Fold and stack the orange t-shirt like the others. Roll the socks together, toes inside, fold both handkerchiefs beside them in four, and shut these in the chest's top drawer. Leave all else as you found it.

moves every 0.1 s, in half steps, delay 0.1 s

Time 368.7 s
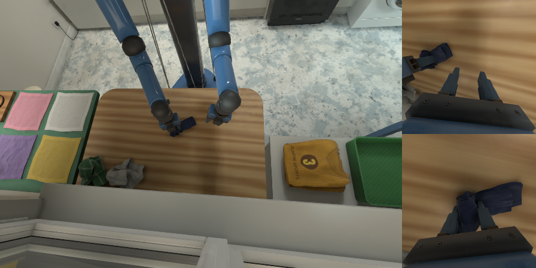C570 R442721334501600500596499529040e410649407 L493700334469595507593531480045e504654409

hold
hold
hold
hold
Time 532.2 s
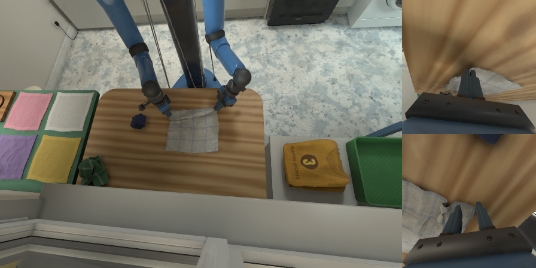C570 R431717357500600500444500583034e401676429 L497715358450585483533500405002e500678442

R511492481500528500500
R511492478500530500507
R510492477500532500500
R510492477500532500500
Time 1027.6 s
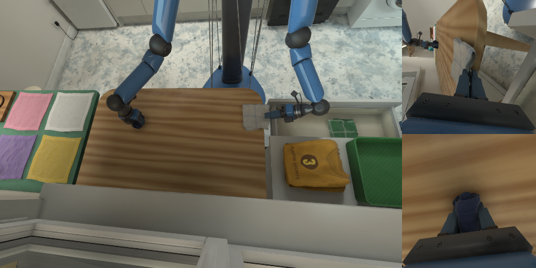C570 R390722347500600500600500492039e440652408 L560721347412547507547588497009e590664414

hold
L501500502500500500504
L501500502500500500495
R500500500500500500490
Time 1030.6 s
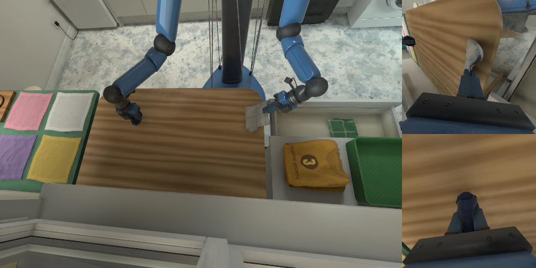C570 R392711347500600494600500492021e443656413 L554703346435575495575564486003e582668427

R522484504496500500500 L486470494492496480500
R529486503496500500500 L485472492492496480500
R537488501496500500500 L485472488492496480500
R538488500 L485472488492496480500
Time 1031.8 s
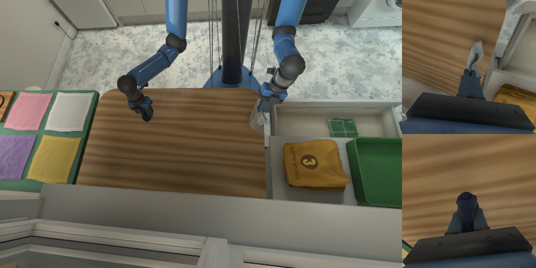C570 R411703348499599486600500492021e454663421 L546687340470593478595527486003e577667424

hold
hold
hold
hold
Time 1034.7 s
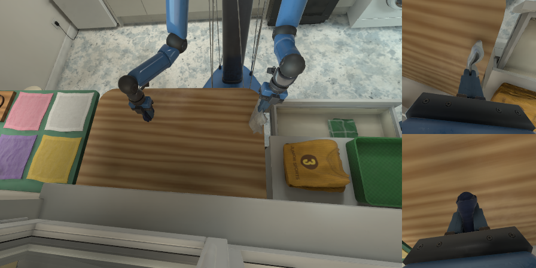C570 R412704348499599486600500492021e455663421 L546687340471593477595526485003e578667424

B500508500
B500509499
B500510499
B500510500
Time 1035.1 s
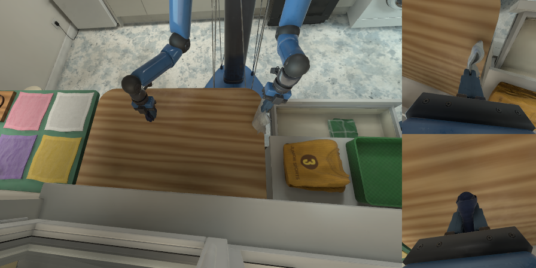C570 R416704348499599486600500492021e459663421 L550687340471593477595527485003e581667424

B500510500
B500510500
B500510500
B500509500
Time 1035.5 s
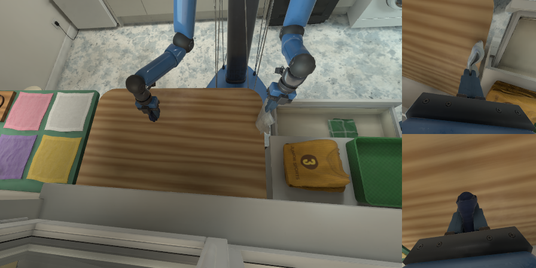C570 R420704347499599486600500492021e463663421 L554687339471593477595527485003e586667423

B500508500
B500507500
B500505500
B500504500
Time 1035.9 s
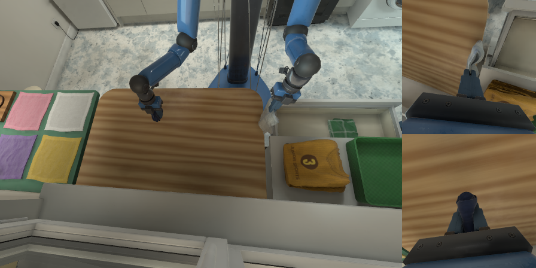C570 R424704347499599486600500492021e467663420 L558687339471593477595527485003e590667423

hold
hold
B500501500
B500502500
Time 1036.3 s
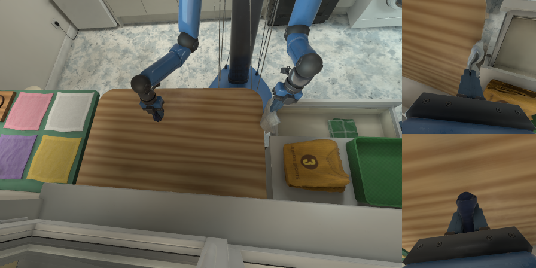C570 R425704347499599486600500492021e468663420 L559687339471593477595527485003e591667423

B500504499
B500505499
B500507500
B500508500
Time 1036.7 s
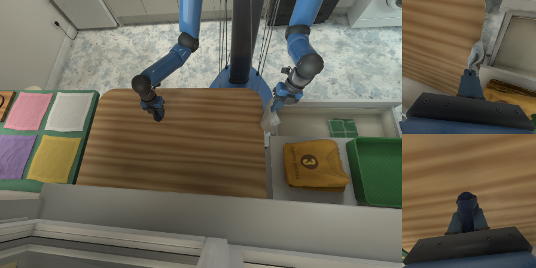C570 R426704347499599486600500492021e469663420 L560687339471593477595526485003e592667423

B500509500
B500509500
B500510500
B500510500
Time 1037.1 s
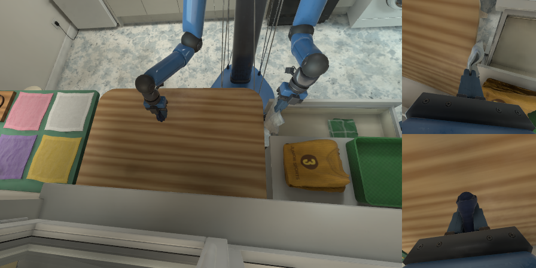C570 R430704347499599486600500492021e473663420 L564687339471593477595527485003e596667422

B500510500
B501510500
B501509499
B500509499
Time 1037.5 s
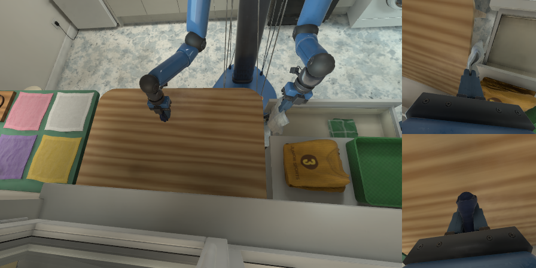C570 R434704347499599486600500492021e478663420 L569687338471593477595527485003e600667422

B499508500
B500507500
B500505500
B500504500
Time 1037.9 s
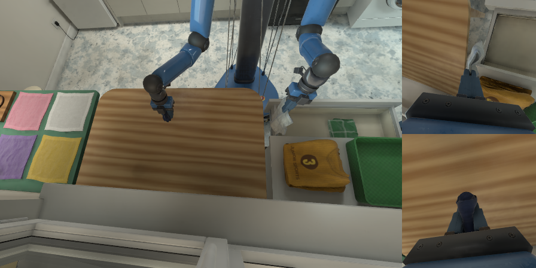C570 R438704346499599486600500492021e481663420 L572687338470593477595527485003e604667422

hold
B500501500
B500501500
B500502500
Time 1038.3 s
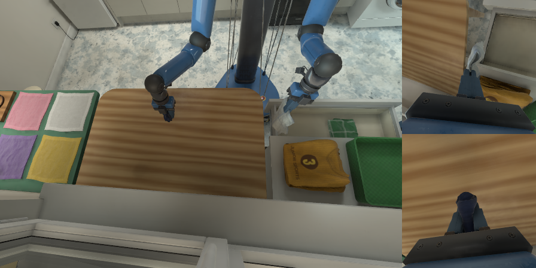C570 R439704346499599486600500492021e482663419 L573687338470593477595527485003e605667422

B500504500
B500505500
B500507500
B500508500
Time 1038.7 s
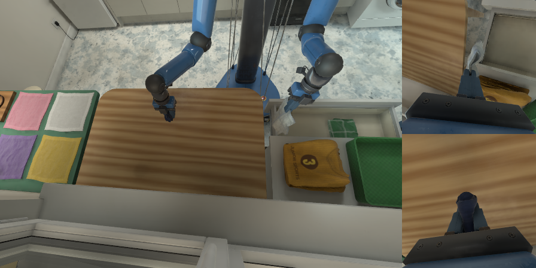C570 R440704346499599486600500492021e484663419 L574687338471593477595526485003e606667422

B500509500
B500509500
B500509499
B500510499
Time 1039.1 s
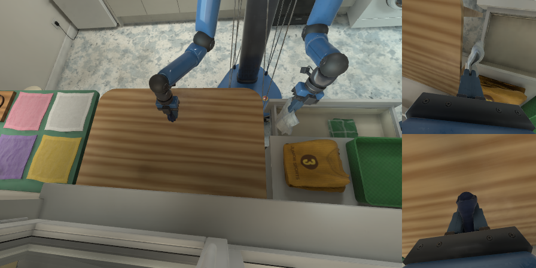C570 R444704346499599486600500492021e487663419 L578687337471593477595527485003e610667421

B500510500
B500510500
B500509500
B500509500
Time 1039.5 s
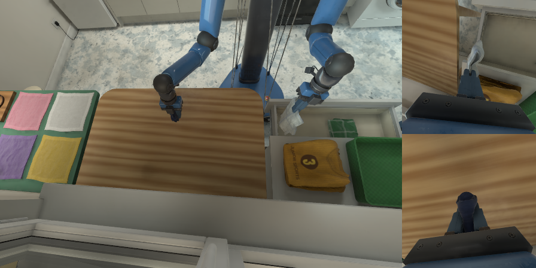C570 R448704346499599486600500492021e492663419 L582687337470593477595527485003e614667421

B500508500
B500507500
B500506500
B500505500
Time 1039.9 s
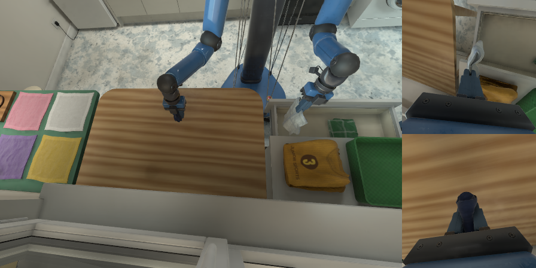C570 R452704346499599486600500492021e495663419 L586687337470593477595527485003e618667421

B500503500
B500502500
hold
B500501500
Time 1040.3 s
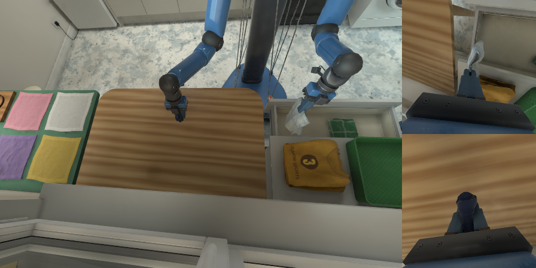C570 R453703345499599486600500492021e497663418 L588687337470593477595527485003e619667420

B500503500
B500505500
B501506499
B501507500
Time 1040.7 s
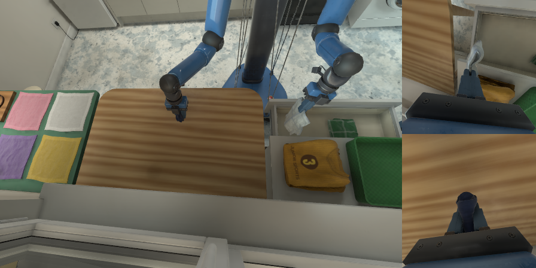C570 R454704345499599486600499492021e498663418 L588687337471593477595526485003e621667420

R500498500 B500508500
B499509500
B500510499
B500510500
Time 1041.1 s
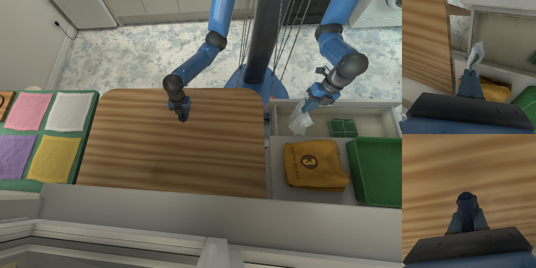C570 R458704345499599487600500492021e501663418 L592687336470593477595527485003e624667420

B500510500
B500510500
B500510500
B500509500
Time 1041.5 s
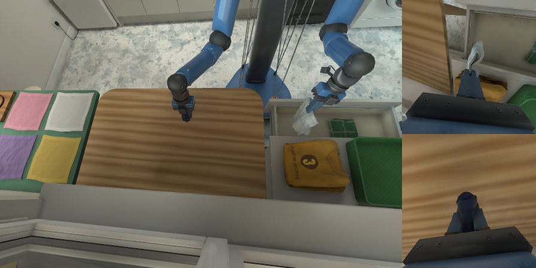C570 R462703345499599486600500492021e506663418 L597687336470593477595527485003e628667420

B500508499
B500507499
B500506500
B500505500
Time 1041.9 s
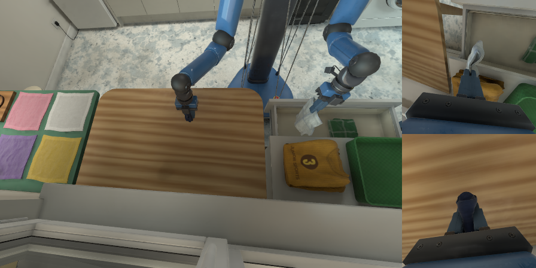C570 R466703345499599486600500492021e509663418 L600687336470593477595527485003e632667419

B500503500
B500502500
hold
B500501500
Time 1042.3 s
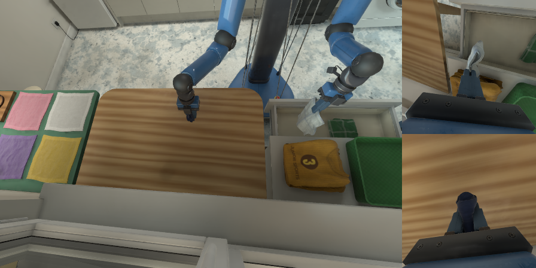C570 R467703345499599486600500492021e511663417 L602687335470593477595527485003e634667419

B500502500
B500505500
B500506500
B500507500
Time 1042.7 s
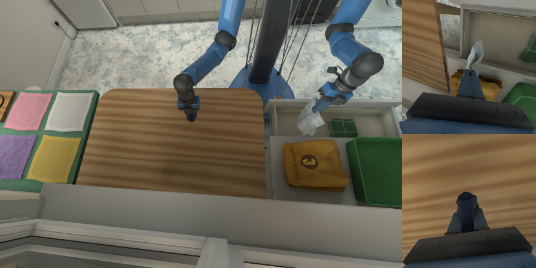C570 R468704345499599486600499492021e512663417 L602687335471593477595526485003e635667419

B500508500
B500509500
B500509500
B500510500
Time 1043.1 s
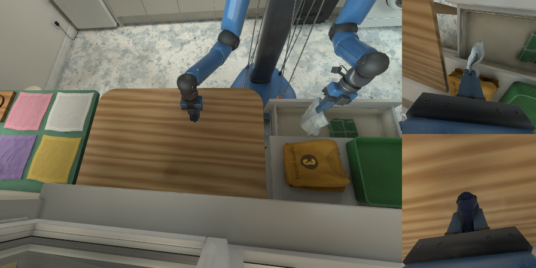C570 R472703344499599486600500492021e516663417 L606687335470593477595527485003e638667419

B500510499
B500510499
B500510500
B500510500
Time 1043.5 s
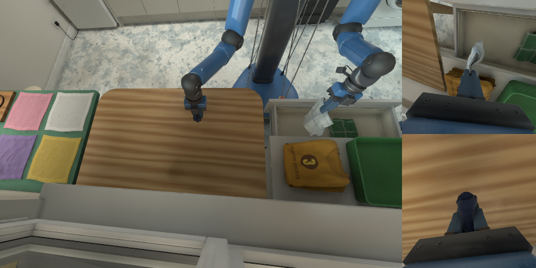C570 R476703344499599486600500491021e520663417 L610687335470593478595527484003e642667418

B500509500
B500508500
B500507500
B500506500
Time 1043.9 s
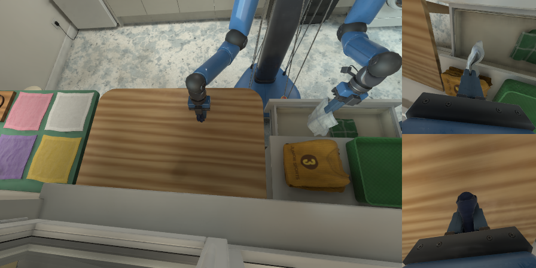C570 R480703344499599486600500491021e524663417 L614687334470593477595527484003e646667418

B500505500
B500504500
hold
B500501500
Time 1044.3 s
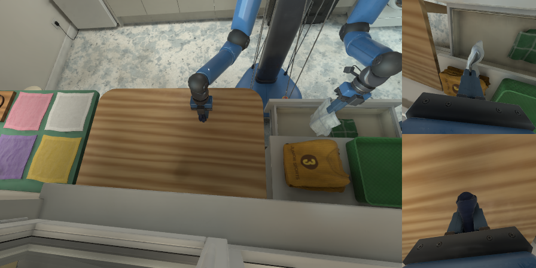C570 R482703344499599486600500491021e526663416 L617687334470593478595527484003e649667418

B500502500
B501504500
B501506500
B500508500
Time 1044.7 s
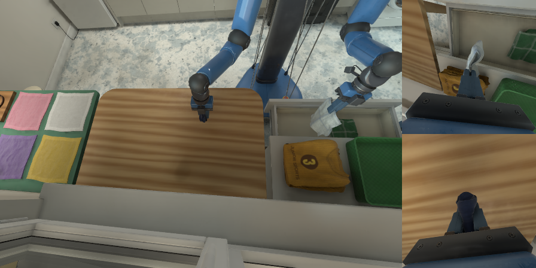C570 R483704344499599486600499491021e527663416 L617687334471593477595526484003e650667418

B499510499
B500510499
B500508500
B500506500
